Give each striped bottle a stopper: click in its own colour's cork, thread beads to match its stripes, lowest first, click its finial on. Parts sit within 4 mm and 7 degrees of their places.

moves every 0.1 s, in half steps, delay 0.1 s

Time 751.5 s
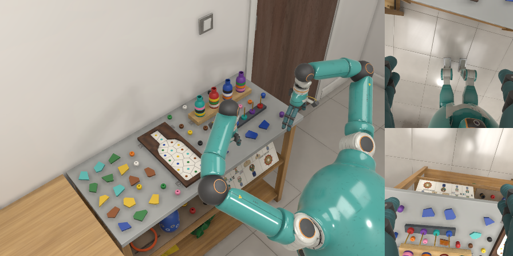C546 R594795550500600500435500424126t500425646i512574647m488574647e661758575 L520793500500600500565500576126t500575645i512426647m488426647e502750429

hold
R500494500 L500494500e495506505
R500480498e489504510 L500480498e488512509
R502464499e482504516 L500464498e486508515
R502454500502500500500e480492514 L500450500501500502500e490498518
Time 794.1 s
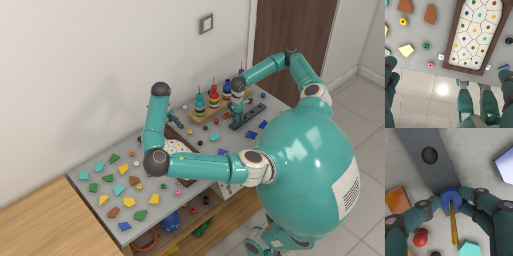C546 R539850602500600500534500406020t500482645i512520646m488520647e605780635 L460796532501600500566500575126t500575645i512426647m488426647e458750458

Ri500487496
hold
R500496500
R500490500
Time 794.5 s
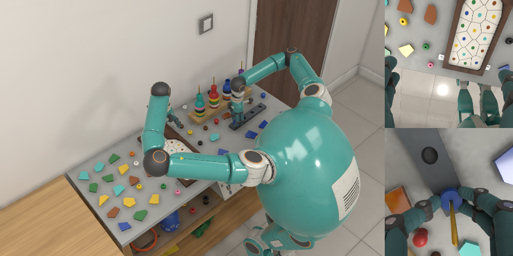C546 R539850602500600500534500406020t500482645i512519646m488519646e605780635 L460796532501600500566500575126t500575645i512426647m488426647e458750458

R500476500
R500460500
R499442504500502500500
R499432512500504500500
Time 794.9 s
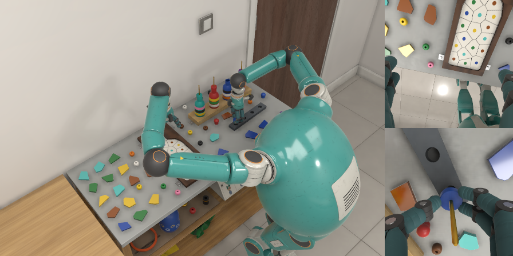C546 R539843602500600500534500406020t500482645i512519646m488519646e605778635 L460796532501600500566500575126t500575645i512426647m488426647e458750458

R498430526500508500500
R494432542498512500500
R490440559498518500500
R489448575500524500500e511468498
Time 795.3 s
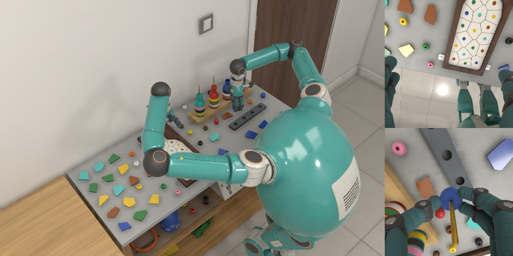C546 R538828609500600499526499404020t500482645i512519646m488519646e607770636 L460796532501600500566500575126t500575645i512426647m488426647e458750458

R489450584500526500500
R488452586500526500500
R488454588500528498500
R488456588500528498500
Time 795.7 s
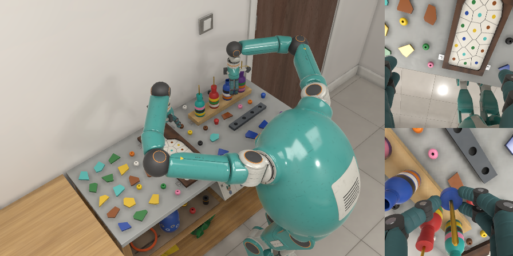C546 R535817628500600499506499400020t500482645i512519646m488519646e609765635 L460796532501600500566500575126t500575645i512426647m488426647e458750458

R487456583502526500500
R488458579502524500500
R489466563502520500500
R494478542502514500500
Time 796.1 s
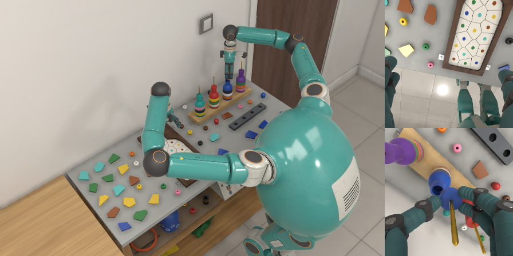C546 R532808646500600499487499401020t500482645i512519646m488519646e605762635 L460796532501600500566500575126t500575645i512426647m488426647e458750458

R497490520
R501498506500502500500
R500500500
hold
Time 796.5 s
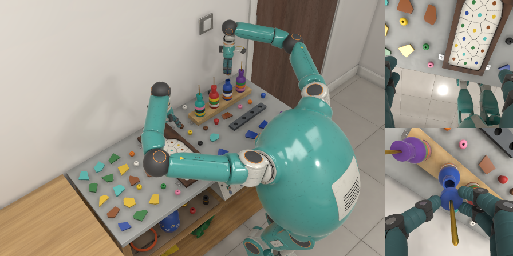C546 R532806650500600499482499402020t500482645i512519646m488519646e603761634 L460796532501600500566500575126t500575645i512426647m488426647e458750458

hold
hold
R500516502t500524489i500480492m500480492
R500532502498500500500t500533481i500473487m500473487
R500536502t500533481i500472487m500472487
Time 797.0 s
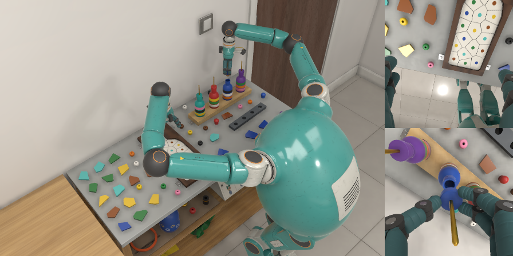C546 R532808650500600499482499402019t500483645i512519646m488519646e603762634 L460796532501600500566500575126t500575645i512426647m488426647e458750458

R500532502
R500528500
R500522500
R500520500e502500500
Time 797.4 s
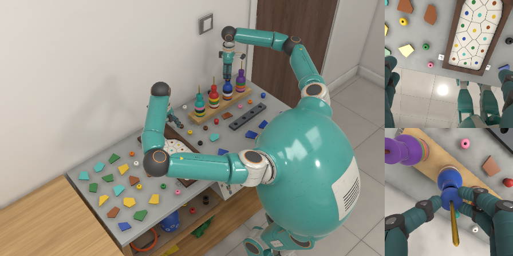C546 R532815650500600499482499402018t500483645i512519646m488519646e604765635 L460796532501600500566500575126t500575645i512426647m488426647e458750458

R500520500
R500518500
R500518500
R500516500
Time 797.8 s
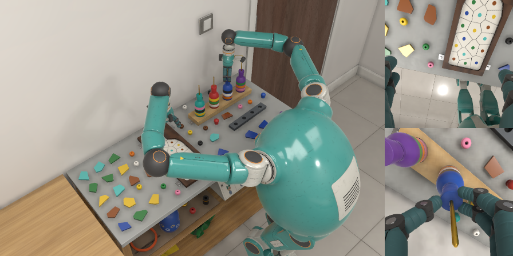C546 R532819650500600499482499402018t500483645i512519646m488519646e604766635 L460796532501600500566500575126t500575645i512426647m488426647e458750458

R500522500
R498528500
R498532500t500533480i500473488m500473488
R500532500
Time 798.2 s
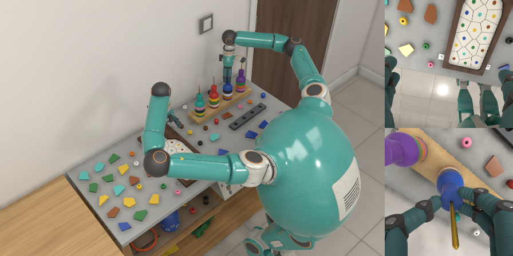C546 R532819650499600499482499402018t500483644i512519645m488518646e604767635 L460796532501600500566500575126t500575645i512426647m488426647e458750458

hold
R500524502
R498516501
R498506500
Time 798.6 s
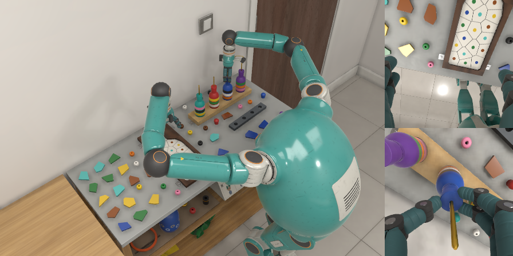C546 R532819650500600499482498402018t500483644i512519645m488518646e604767635 L460796532501600500566500575126t500575645i512426647m488426647e458750458

R500498500
R500492500
R500486500
hold
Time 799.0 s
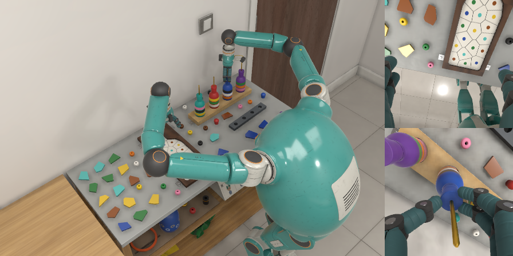C546 R532818650500600498483498402018t500483644i512519646m488519646e604766635 L460796532501600500566500575126t500575645i512426647m488426647e458750458

R500494500
hold
hold
R500506500t500518492i500486495m500486495
R500512500t500501500i500499500m500499500
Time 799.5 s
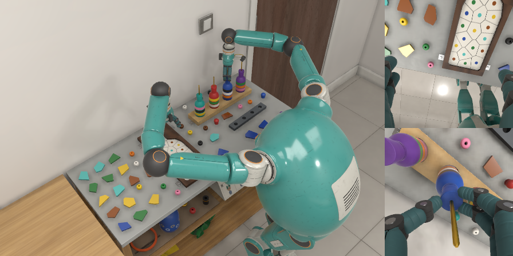C546 R532817650500600498482498402018t500483644i512519646m488519646e604766635 L460796532501600500566500575126t500575645i512426647m488426647e458750458

Rt500499500i500501500m500501500
Rt500498500i500502500m500502500
Rt500497500i500503500m500503500
R500498500t500492500i500508500m500508500
R500476500t500490500i500508500m500508500
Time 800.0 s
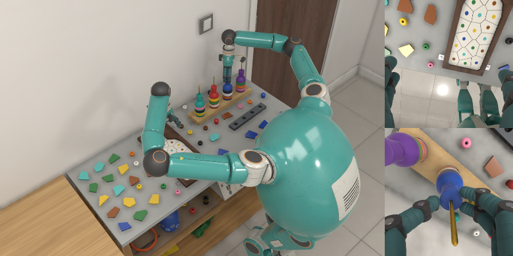C546 R532819650500600499482499402026t500479645i512522646m488522646e604766635 L460796532501600500566500575126t500575645i512426647m488426647e458750458

R500450500i500505500m500506500
R500422498m500502500
R506410493500504500500
R523432481500514500500e519462496
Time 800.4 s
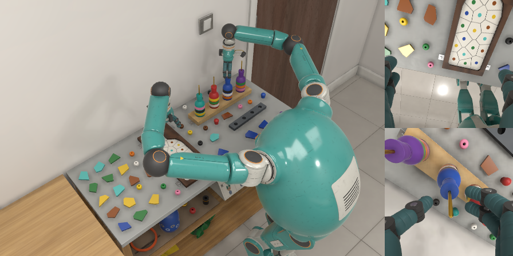C546 R532805650500600499482499402042t500470645i512529646m488529647e603761634 L460796532501600500566500575126t500575645i512426647m488426647e458750458

R541474466500524498500t500500501e543478500
R546528461502528499500
R544572461502528500500
R539596466500524500500
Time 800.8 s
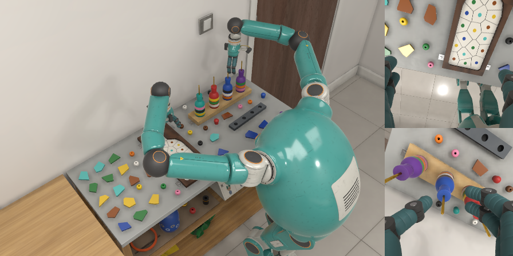C546 R540804643500600500465500406042t500470646i512529646m488529647e615760635 L460796532501600500566500575126t500575645i512426647m488426647e458751458

R533600473500520500500
R525602479500516500500
R518604484500512500500e520524501
R511606490500508500500
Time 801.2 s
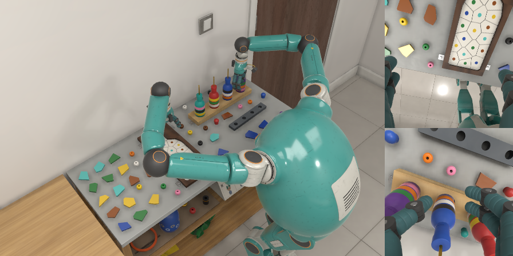C546 R546824637500600501453501412042t500470646i512529646m488529647e621765635 L460796532501600500566500575126t500575645i512426647m488426647e458751458

R505602497
R502584499
R500556500
R500528500
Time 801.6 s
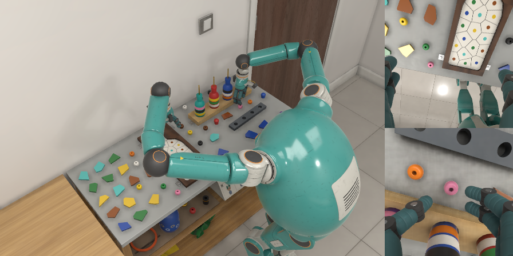C546 R548846636500600500450501414042t500470646i512529646m488529647e621773636 L460796532501600500566500575126t500575645i512426647m488426647e458750458

hold
hold
R500506500t500505500i500496500m500496500
R500514500m500495500
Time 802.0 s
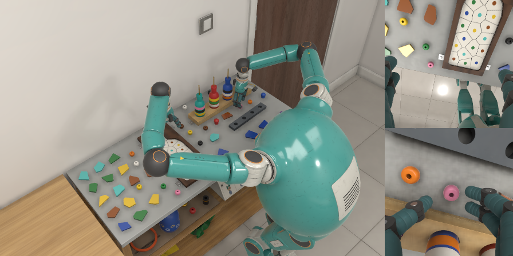C546 R548849636500600501450501414040t500471646i512528646m488528647e621774636 L460796532501600500566500575126t500575645i512426647m488426647e458750458

R502518499498500500500t500506500i500496500m500495500
R502520499t500506500i500496500m500495500
R502520500t500506500i500496500m500495500
R500516500t500506500i500496500m500495500
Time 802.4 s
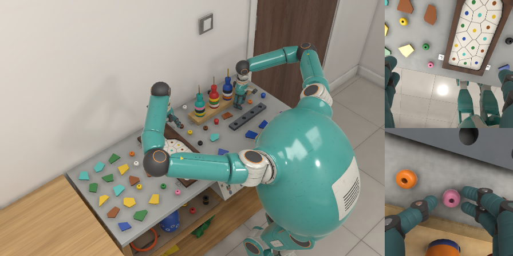C546 R549853636500600500450500414029t500477646i512524646m488523646e621775636 L460796532501600500566500575126t500575645i512426647m488426647e458750458

R500508500t500506500i500496500m500495500
Rt500506500i500496500m500495500
Rt500506500i500496500m500495500
Rt500506500i500496500m500495500
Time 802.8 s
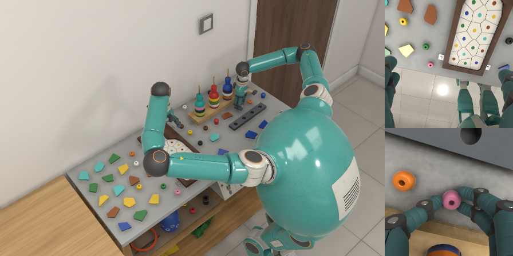C546 R549854636500600500450500414017t500484646i512519646m488517647e620776636 L460796532501600500566500575126t500575645i512426647m488426647e458750458

Rt500501499i500495500m500500499
Rt500505497i500497499m500496498
R498500500t500510495i500494498m500492497
R500492500t500513495i500493497m500491497
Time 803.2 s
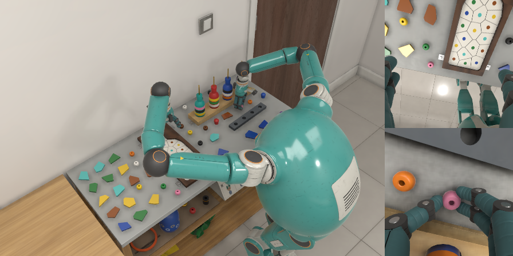C546 R549854636500600500450500413014t500486645i512517647m488516646e620776636 L460796532501600500566500575126t500575645i512426647m488426647e458750458

R500472500t500511496
R500452500m500491497
R500426500
R500408500t500511496m500490497
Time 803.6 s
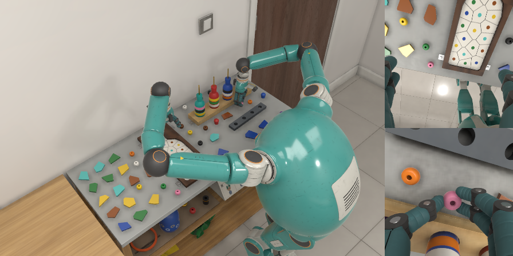C546 R549847636500600500450500414012t500487645i512517646m488516646e621774636 L460796532501600500566500575126t500575645i512426647m488426647e458750458

R501398502500502500500e511456496
R501398506t500512495i500492497e507454496
R502400517498506500500m500489496
R503402530498510500500
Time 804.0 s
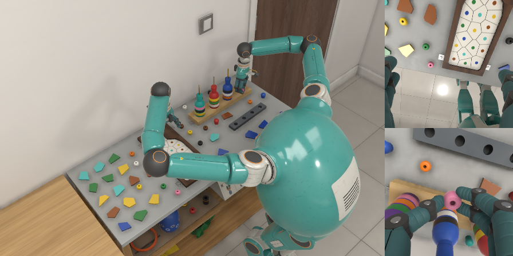C546 R549824637500600500448500414012t500487645i512517646m488516646e623765635 L460796532501600500566500575126t500575645i512426647m488426647e458751458

R503410542500514500500
R504416552500518500500
R506422563500522500500
R506430571500524500500
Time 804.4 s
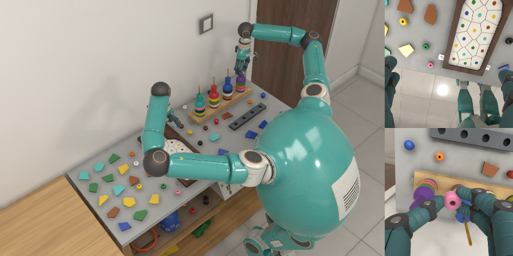C546 R550803649500600499436499423012t500487645i512517646m488516646e622758634 L460796532501600500566500575126t500575645i512426647m488426647e458750458

R505434575500526500500
R504442571500524498500
R503474550500518498500
R501508529502510500500
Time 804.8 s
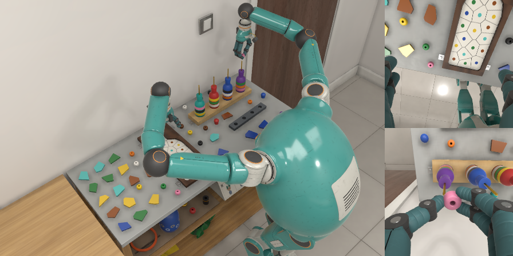C546 R550791663500600499425499434012t500487645i512517646m488516646e616756634 L460796532501600500566500575126t500575645i512426647m488426647e458751458

R503514513502504500500
R501506504
hold
hold
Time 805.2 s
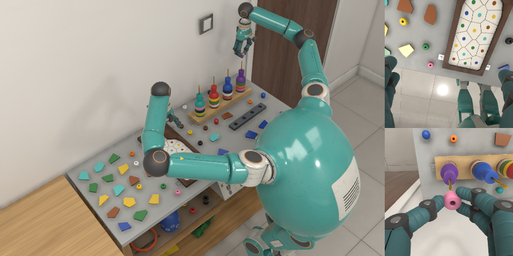C546 R551793665500600499423499436012t500487645i512517646m488516646e615756634 L460796532501600500566500575126t500575645i512426647m488426647e458751458

R500500500
hold
R502508500
R502520500e510500500
R501530502500500502500
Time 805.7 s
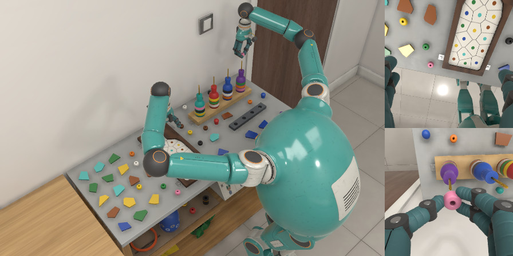C546 R551795665500600500423499436012t500487645i512517646m488516646e616756634 L460796532501600500566500575126t500575645i512426647m488426647e458750458

R500530502
R500528500
R500522500
R500526500
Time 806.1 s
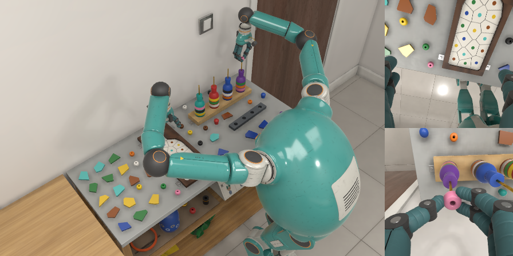C546 R551800665499600499423499436012t500487645i512517646m488516646e617758634 L460796532501600500566500575126t500575645i512426647m488426647e458750458

R500534500
R500542500
R500546500
R500542500
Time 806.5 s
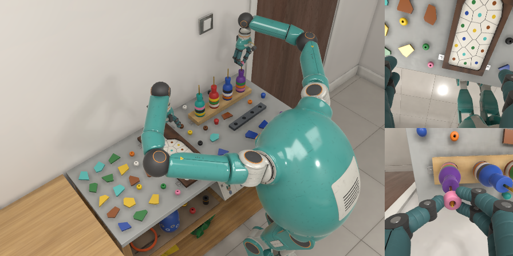C546 R551807665499600499423499436012t500487645i512517646m488516646e619760635 L460796532501600500566500575126t500575645i512426647m488426647e458750458

R500536500
R500528500
hold
hold
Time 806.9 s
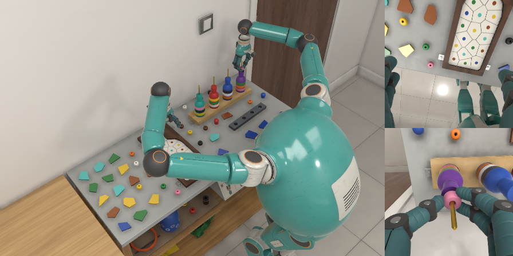C546 R551816665499600499423499436012t500487645i512517646m488516646e620763635 L460796532501600500566500575126t500575645i512426647m488426647e458750458

R500500500
hold
Rt500506498i500496498m500494498
Rt500499500i500499500m500499500
Rt500498500i500501500m500502500
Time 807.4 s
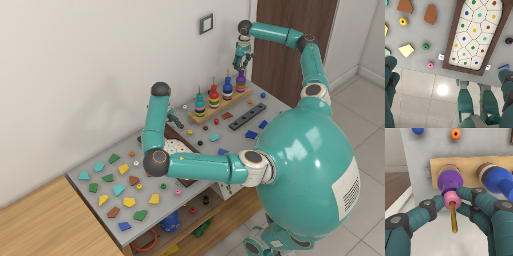C546 R551816665499600499423499436013t500487645i512517646m488516646e620763635 L460796532501600500566500575126t500575645i512426647m488426647e458750458

Rt500498500i500503500m500503500
R500490500t500497500i500504500m500504500
R500470500t500490500i500509500m500508500
R503444497502502500500t500486500i500512500m500511500
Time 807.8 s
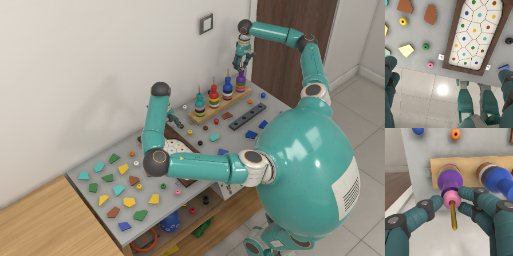C546 R551814665499600499423499436020t500483646i512520646m488520647e619763635 L460796532501600500566500575126t500575645i512426647m488426647e458751458

R507420489500504500500i500508500m500508500e503466495
R515422471500508500500i500503500
R528448443500512498500
R540482425500516498500
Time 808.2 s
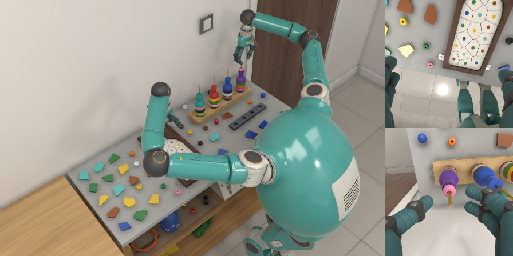C546 R553799661498600500420499440041t500470646i512529646m488529647e621757634 L460796532501600500566500575126t500575645i512426647m488426647e458751458

R541516421499518498500
R533548436499516498500
R522576460499510498500
R511594480498504500500
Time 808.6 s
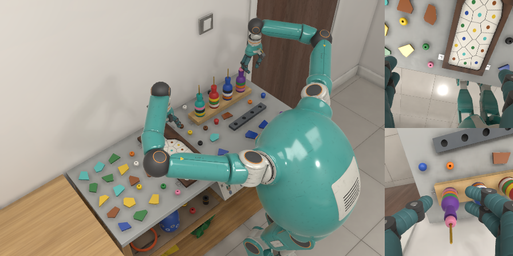C546 R561805645500600501414501449042t500470646i512529646m488529647e633756631 L460796532501600500566500575126t500575645i512426647m488426647e458751458

R501600494
R500598500e503518503
R500598500
R500598500
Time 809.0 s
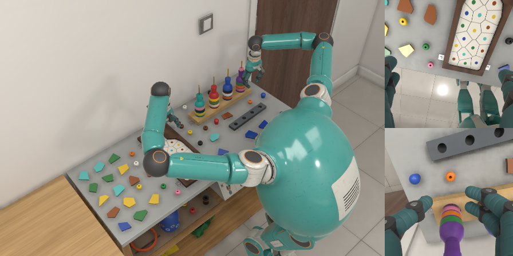C546 R562826644500600500413500450042t500470646i512529646m488529647e636760631 L460796532501600500566500575126t500575645i512426647m488426647e458751458

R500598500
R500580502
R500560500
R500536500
